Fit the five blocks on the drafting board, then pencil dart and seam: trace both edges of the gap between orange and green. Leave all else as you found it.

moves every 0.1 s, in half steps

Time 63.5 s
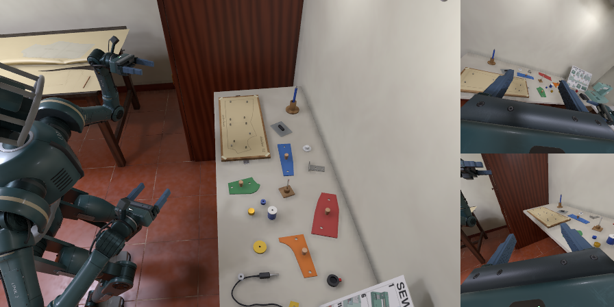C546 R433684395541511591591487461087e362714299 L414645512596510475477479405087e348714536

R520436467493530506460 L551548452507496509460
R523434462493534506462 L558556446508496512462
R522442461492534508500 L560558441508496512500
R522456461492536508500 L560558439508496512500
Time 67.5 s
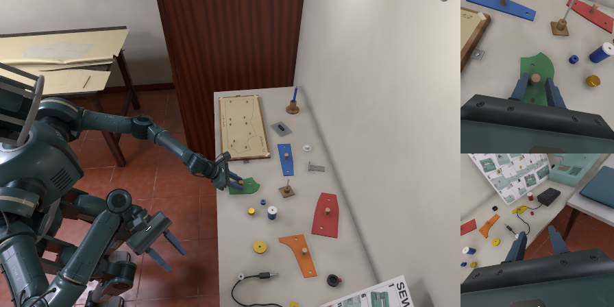C546 R458683332564559451440500420044e386677299 L502735438573568507509500400034e402692479

L504514501
hold
hold
L500504500501500502466
hold
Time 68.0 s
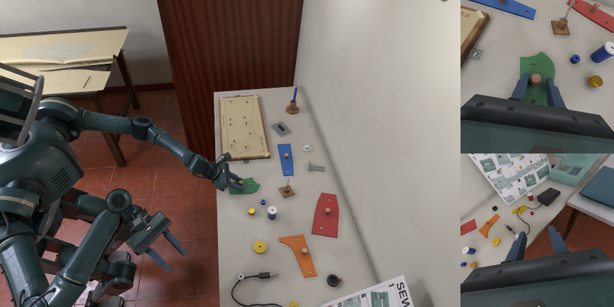C546 R458683332565559451440500420044e386677299 L503737439573568506509500400034e402693478

hold
hold
hold
hold
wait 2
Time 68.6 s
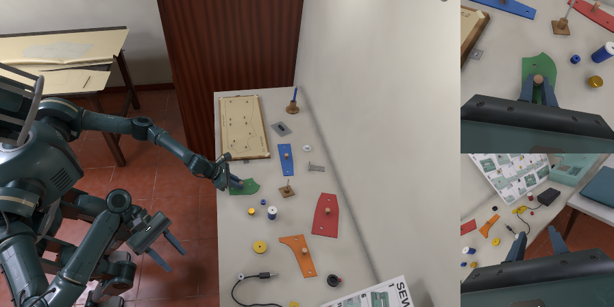C546 R458683332565559451439500420044e386677299 L503737439573568506509500400016e402693478

L498488501
L496470499
L487456499500506500500
L471458500500512500500
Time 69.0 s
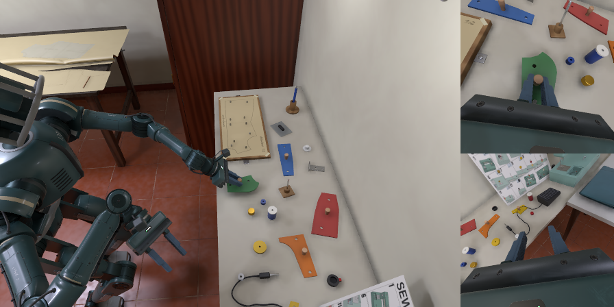C546 R458683332564559451439500420044e386677299 L501732438573568505507500400016e402691481

L448466500500520500500
L429476499500528500500
L413486500500534500500
L406490497500536500500
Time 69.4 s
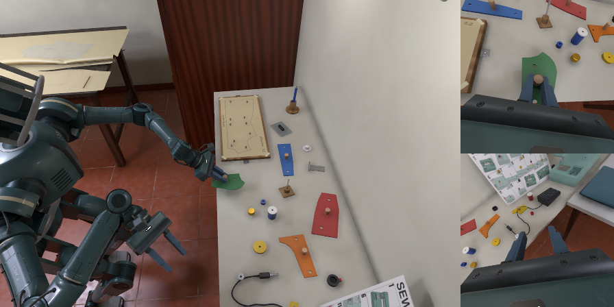C546 R458683332565559451440500420044e386677299 L487726438573568491488500401016e398691499

L401492497500538500500e464498585
L403492496500538500500e462492579
L402492499500538500500
L401494497500538500500
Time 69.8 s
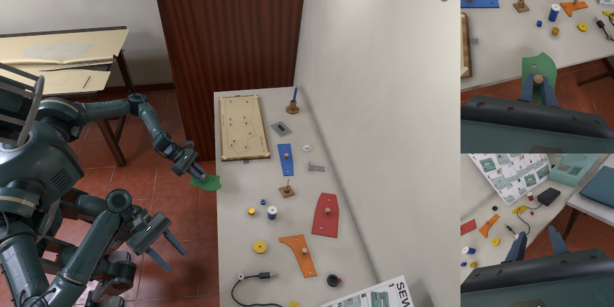C546 R458683332564559451440500420044e386677299 L463724437567568470458501409016e390691516

L403494496501538502500
L408492497501536502500
L420494498498532501500
L437496499498524501500e472488533
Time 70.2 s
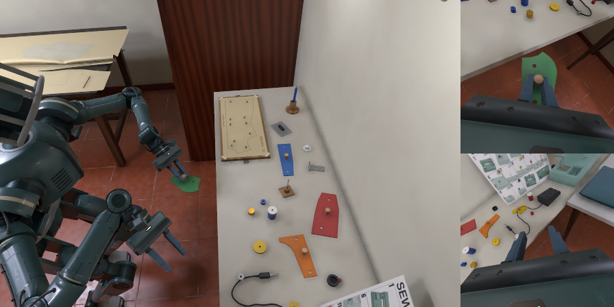C546 R458683332565559451440500420044e386677299 L445723436557568454437500422016e381690527

L465498500500514500500
hold
hold
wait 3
B503502500
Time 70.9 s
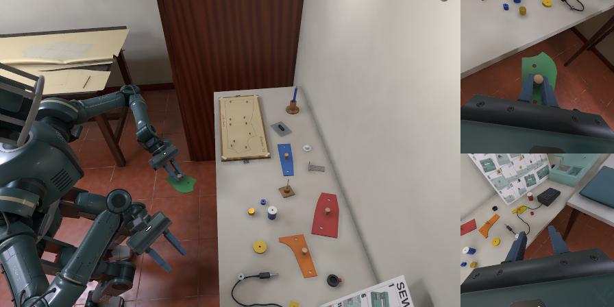C546 R458683332564559451439500420044e386678299 L442723436555568452434500425016e379688529

B508506500
B513510499
B519514499
B524518499
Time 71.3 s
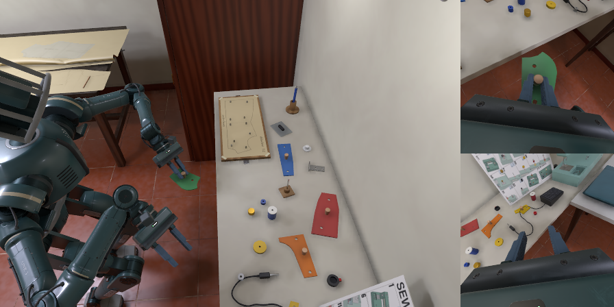C546 R461683335564559451439500420044e390678303 L446723439555568452434500425016e384688534

B529522499
R501500502 B534525499
B538528499
B541531498
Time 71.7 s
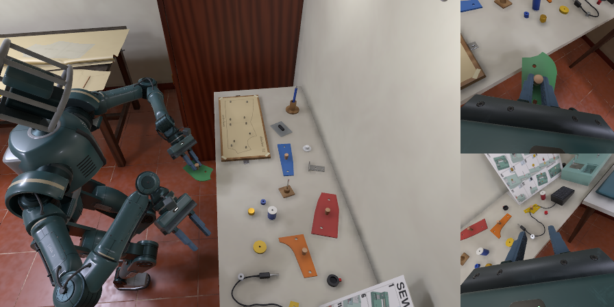C546 R476683348564559451439500421044e403678315 L460723452555568452434500425016e398688545

B544533498
B547535498
L500500500 B549536498
B551537498
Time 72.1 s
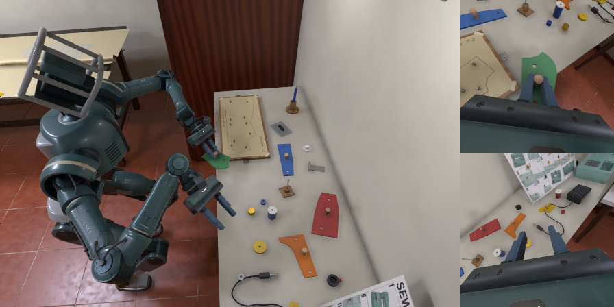C546 R494683363564559450439500421044e421678331 L479723467555568452434500425016e418688561

B551538498
B551538498
B551538498
B550537498
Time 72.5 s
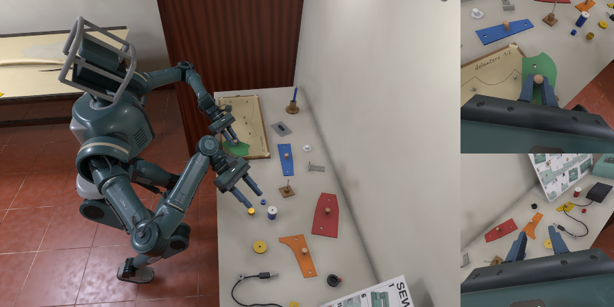C546 R512683379564559450438500421044e442678349 L497723483555568451433500426016e439688579

B548536498
B546534498
B543533498
B540530499
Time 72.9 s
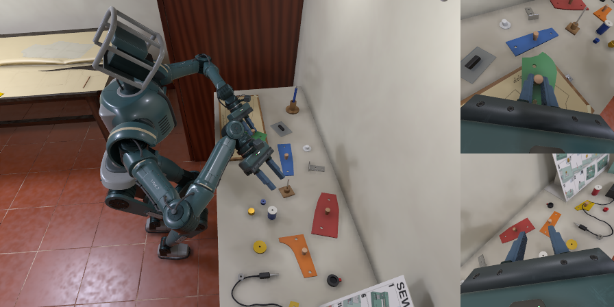C546 R533683397563559449438500422044e460678365 L519723501554568451433500426016e459688595

B536527499
B532524499
B527520499
B522516499
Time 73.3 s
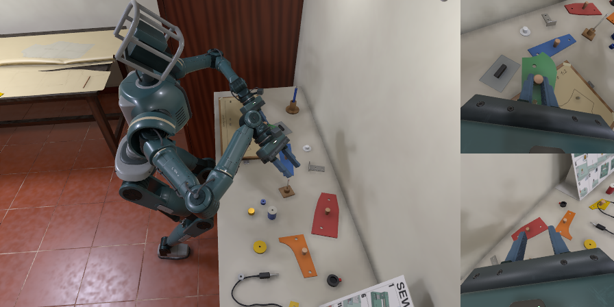C546 R545683407563559449437500422044e473678376 L532723511554568451432500426016e473688607

B517513499
B512509499
B507505500
hold
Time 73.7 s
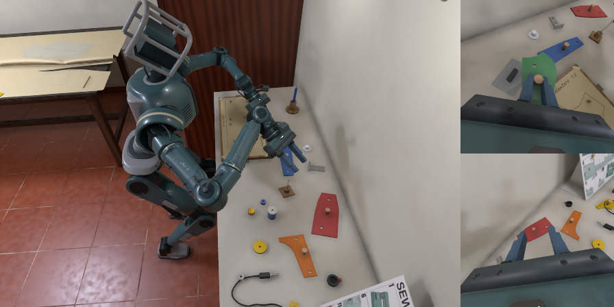C546 R551683412563559449437500422044e478678381 L538723516554568451432500426016e478688611

hold
hold
hold
hold
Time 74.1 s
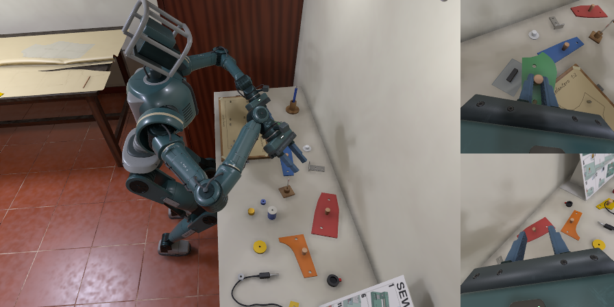C546 R551683412563559449437500422044e478678381 L538723516554568451432500426016e478688611

L490500501500508500500
L478500502500518500500
L468500505500528500500
L460500507500534500500
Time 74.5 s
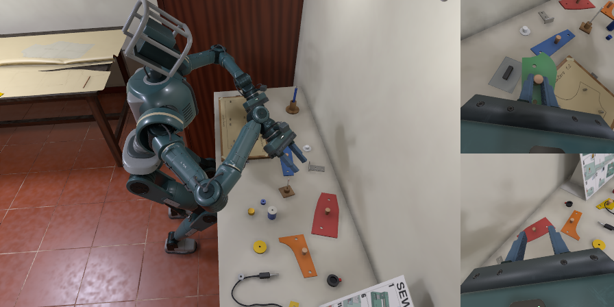C546 R551683412563559449437500422044e478678381 L533723517546568443422500438016e476687614

L458500508500536500500
L456500506500536500500
L456500506500536500500
L457498508500538500500
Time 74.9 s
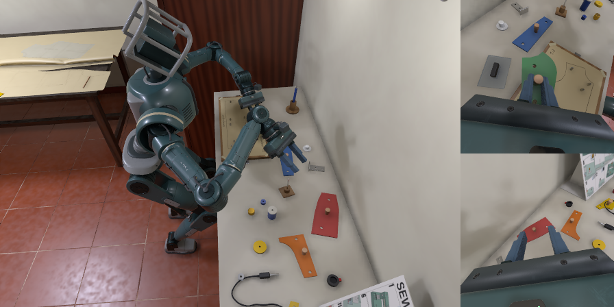C546 R551683412563559449437500422044e478678381 L525723518531568434410500457016e470685619

L455498509500538500500
L455500509502538499500
L458502508500534500500
L463504508500532500500
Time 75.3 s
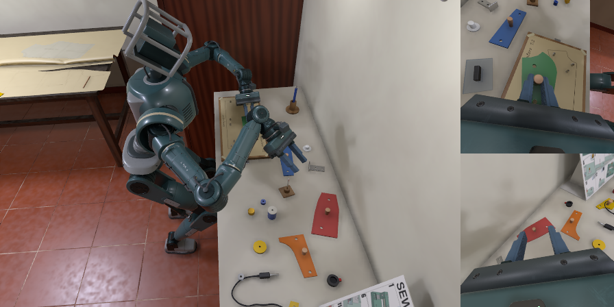C546 R551683412563559449437500422044e478678381 L515722520513568428401500483016e467685621

L471508506500524500500
L480510504500516500500
L490508503500508500500
hold
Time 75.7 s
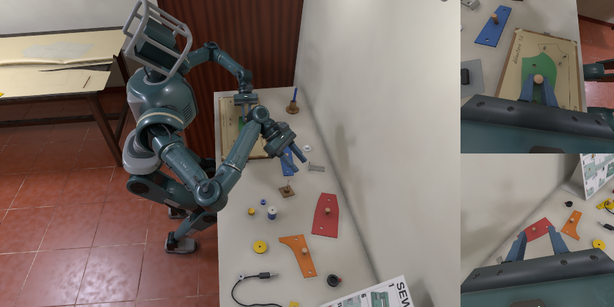C546 R551683412563559449437500422044e478678381 L511724521503568427400500496016e466686622

hold
hold
L500506500
L501512502
L501518504
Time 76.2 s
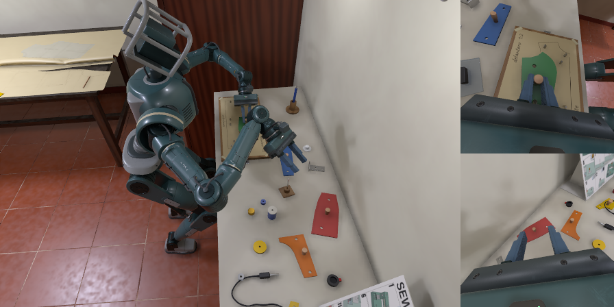C546 R551683412563559449437500422044e478678381 L511726521503568427400501496016e466687622

L503522503
L501524502
L500524500
L500520500
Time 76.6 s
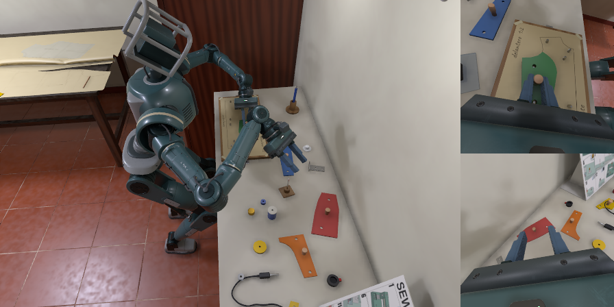C546 R551683412563559449437500422044e478678381 L511731521503568427400501496016e465688621

L500518500
L500514500
L500512500
hold
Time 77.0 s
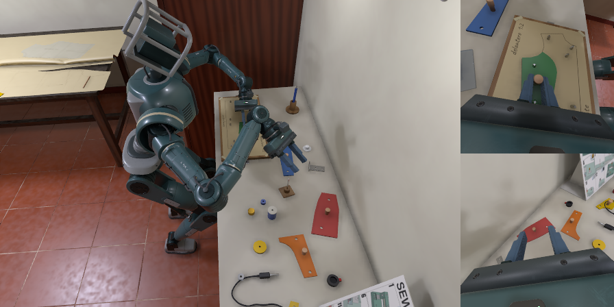C546 R551683412563559449437500422044e478678381 L511734521503568427400500496016e465690621

hold
hold
L500504500500500500510
L500504500500500500509
hold
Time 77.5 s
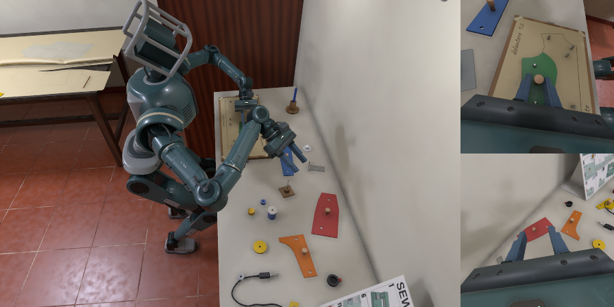C546 R551683412563559449437500422044e478678381 L511734521503568427400500496025e465690621

hold
R508510500500504500500 L498494501e502488501
R522528496502512501500e513490509 L498478501
R538550494503520503500e523480516 L498454501502500499519
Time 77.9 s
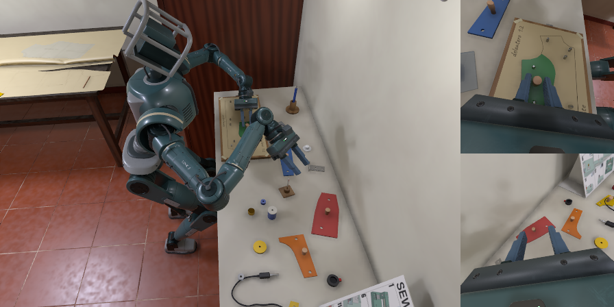C546 R554687411559560446433500426044e480677382 L511730521503568427400500496025e466688621

R547562491504528505500e537478529 L492436500
R554572491505532505500e544484538 L485422500
R557576490505532505500e548484545 L477410500
R559578489505534503500e553494556 L471402500
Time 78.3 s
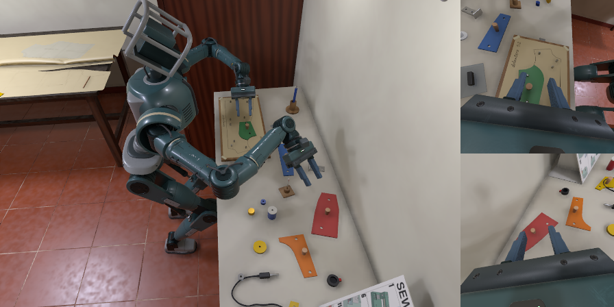C546 R566703409543563436417499444044e489673390 L507712521503568427400500496044e465681623

R560578491505534503500e553512564 L468402499
R559576494507532502500 L468400499
R554574493507530502500 L466398499
R546566495506526500500 L468398499
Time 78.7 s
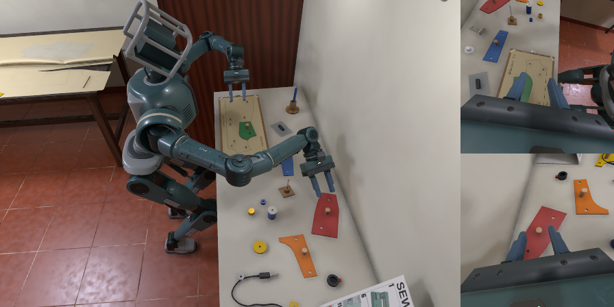C546 R578719407525567430406500465044e499677405 L500690521503568427400500496044e464673624

R535554498504520501500 L468402499
R523536500502512501500 L470412496e505458495
R509518502 L476428496
L485452498
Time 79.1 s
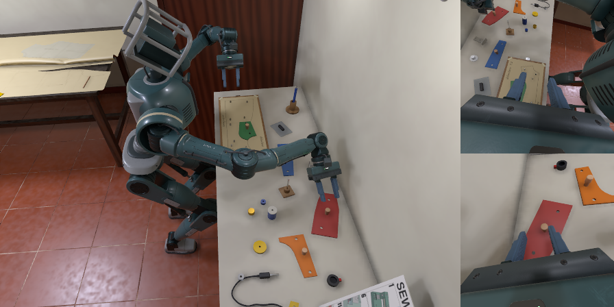C546 R582725407519568429404499473044e504680415 L494673520503568427400500496044e465665623

L494478500
hold
hold
hold
R494510493
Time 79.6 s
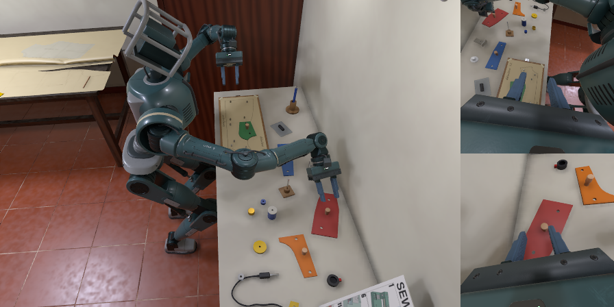C546 R582725407520568429404500473044e504681414 L493671520503568427400500496044e465664623

R489520484502500499490
R490528478
R493530475
R498532478
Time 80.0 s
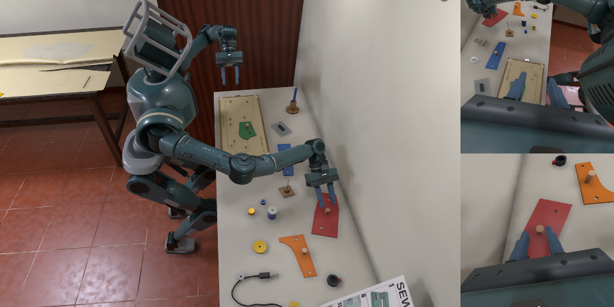C546 R581730404520569430404500472034e502683411 L493671520503568427400500497044e465664623

R502530479
R504524484
R502518491
R501510496
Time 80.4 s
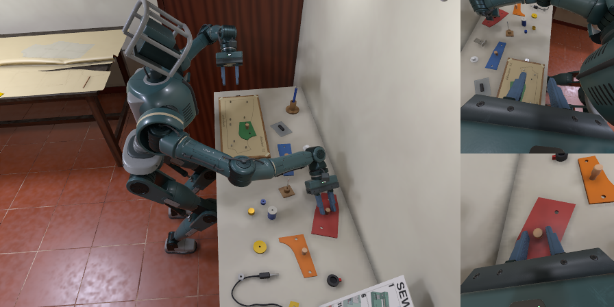C546 R581736400520569430404500473034e501685411 L494671520503568427400500496044e465664623

hold
hold
R501500502500500500466
hold
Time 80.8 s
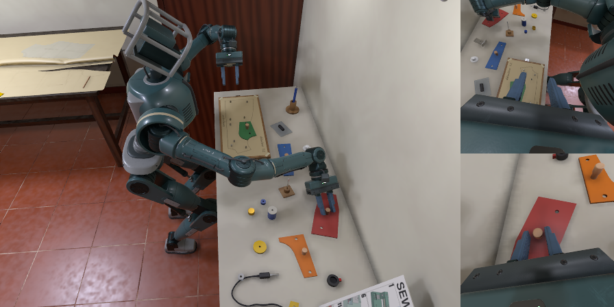C546 R581736400520569430404500473030e501685411 L494671520503568427400500496044e465664623

R500500500
hold
hold
hold
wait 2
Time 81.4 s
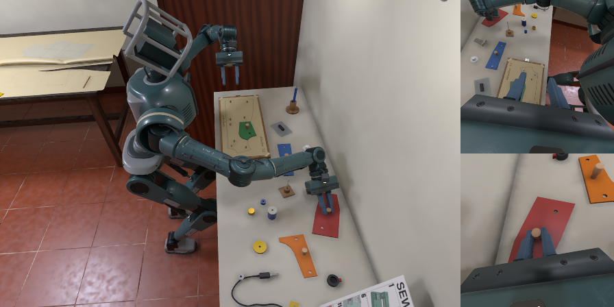C546 R581736400520569430404500473017e501685411 L494671520503568427400500496044e465664623

R500484500 L500480500
R501468502500498500500 L500458500
R496454509500492500500 L500448500
R493452519500488500500 L500452500
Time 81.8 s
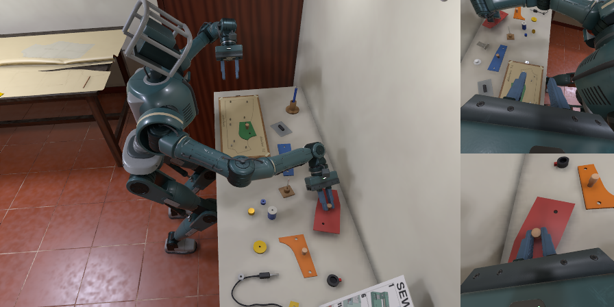C546 R581729401523568431405500469017e501683408 L494663520503568427400500497044e467661622

R489454534500480500500 L500470500
R486462547500472500500
R482466555500466500500
R481470557500464500500
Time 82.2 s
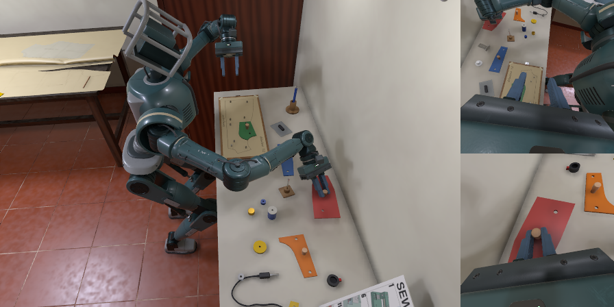C546 R577721412538568437414500449017e497679401 L494660520503568427400500497044e468660621

R479474560500464500500
R480478562500462500500 L500500500
R480482562500462500500
R479484560500464500500
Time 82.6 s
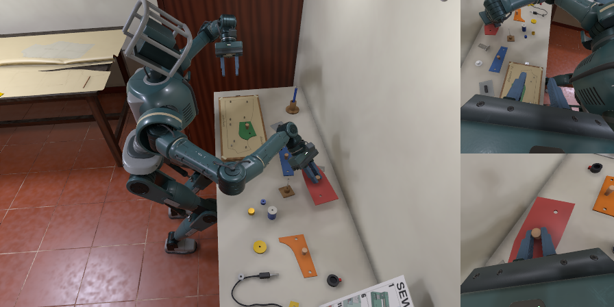C546 R573716425554568450432500427017e494677396 L494660520503568427400500497044e468660621

R478488562500462500500
R479488564501462502500
R478488562501464502500
R478488562502464499500
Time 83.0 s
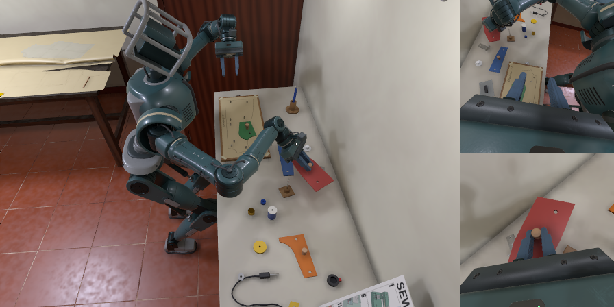C546 R568713438565568467454500411017e492676394 L494660520503568427400500497044e468660621

R478490562502462499500
R476490563500462500500e493490491
R476492563500462500500
R475494565500462500500
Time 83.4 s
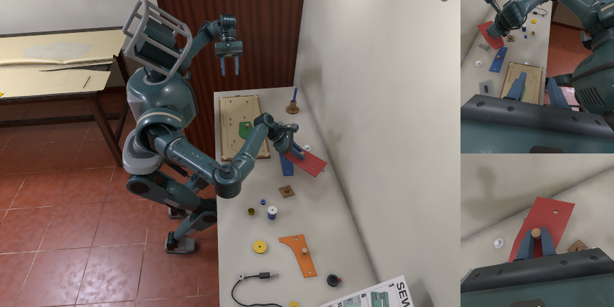C546 R563711452572568487482500402017e490675392 L493660520503568427400500497044e468659621

R474496563500464500500
R474496563500462500500
R474496563502462499500
R474496563502462501500
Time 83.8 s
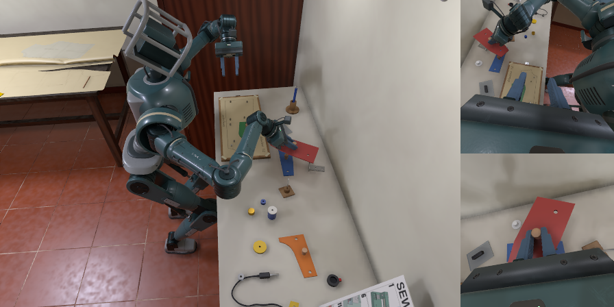C546 R557711466573568507510500400017e490675392 L494660520503568427400500497044e468659621

R473496566501462502500e502496501
R472496564500464500500e505494505
R472498564502464499500e505496505
R472498562500462500500e505500505
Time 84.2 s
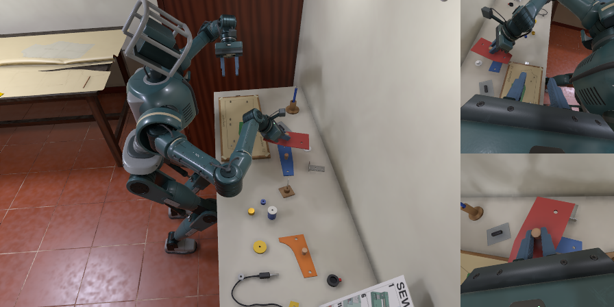C546 R551710480568568527537500407017e491675393 L494660520503568427400500497044e468660621

R472496562500462500500e510494512
R470500564502462499500
R470502563502462499500
R469502561500462500500
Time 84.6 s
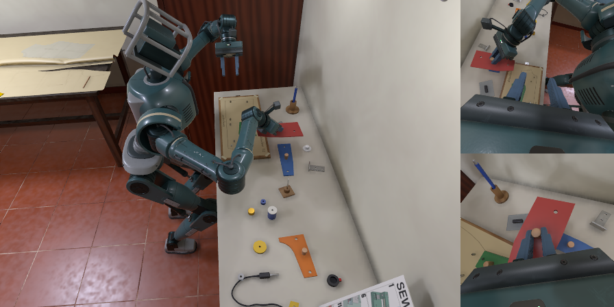C546 R545710493558568545562500421017e493674395 L494660520503568427400500497044e468660621

R469502561500464500500
R472502562500464500500
R470502563502462499500e518492526
R469502561502462499500e517490524
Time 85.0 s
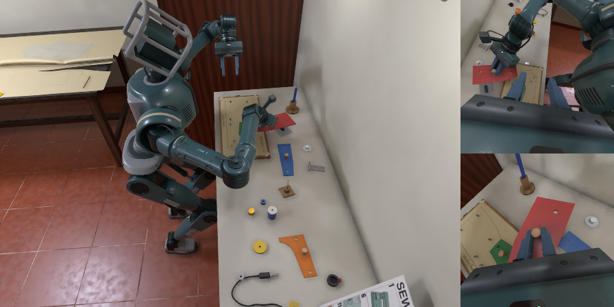C546 R538711507543568560581500442017e497674400 L494660520503568427400500497044e468660621

R469502559500462500500e518496528
R469502559500464500500
R467502559502464499500
R469506559502462499500
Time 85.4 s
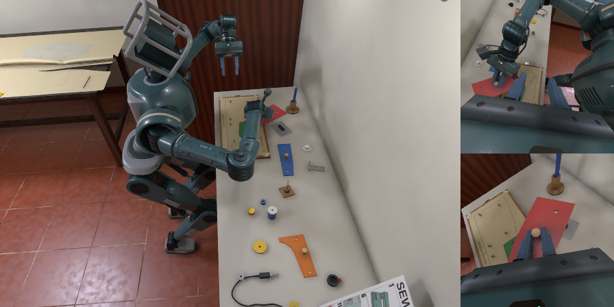C546 R532712518527568568593500463017e501674407 L494660520503568427400500497044e468660620

R468506557500462500500
R468508557500464500500
R466508557500462500500
R468506557502462499500
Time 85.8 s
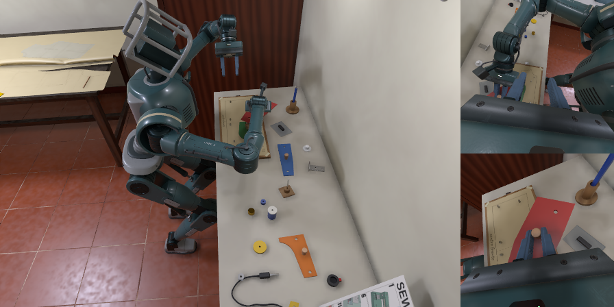C546 R524714533504568573600500494017e505677418 L494660520503568427400500497044e468660621

R468506557502462499500
R468508555499462498500
R468510555499464498500
R468512555502464499500
